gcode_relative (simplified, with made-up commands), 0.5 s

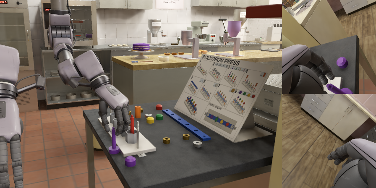R 620 59 124, 0 0 -100, 100 0 0, 96, tips 15 -12 123, 26 105 124, 5 106 125, -16 106 122, -40 102 103. L 382 322 78, 0 0 -100, -82 -58 -1, 29, tips 15 -25 124, 22 -69 125, 5 -69 125, -11 -40 66, -27 -38 59. Base. Camera 1143 117 397, -90 35 -25, 37 93 0

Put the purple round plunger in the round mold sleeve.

T2 G91 G1 X-0.3 Y0.0 Z-22.8 A0.0 B0.0 C0.0 S14.8
T2 M100 (thumb) 0.1 -5.7 0.0
T2 M100 (index) -0.6 6.2 0.0
T2 M100 (middle) 0.0 6.3 0.0
